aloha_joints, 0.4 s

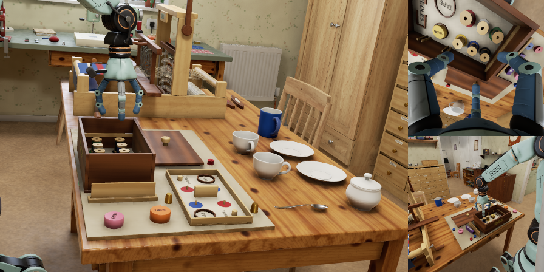R joints -6 -5 120 -8 52 -65, 357 14 150, 4 -9 -100, 24 97 -7, 90, tips 0 -54 147, 45 26 147, -45 26 147. Torso joints 114. Base. Camera -51 -1200 524, 47 83 -31, 88 -45 12
[-0.109, -0.094, 2.094, -0.145, 0.903, -1.141, 0.63, 0.000, -0.054, 0.147, 0.045, 0.026, 0.147, -0.045, 0.026, 0.147, 0.114, 0.000, 0.000, 0.000]

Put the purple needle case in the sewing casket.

[-0.351, 0.000, 1.995, -0.179, 0.964, -0.382, 0.83, 0.000, -0.067, 0.147, 0.058, 0.034, 0.146, -0.058, 0.034, 0.147, 0.114, 0.000, 0.000, 0.000]
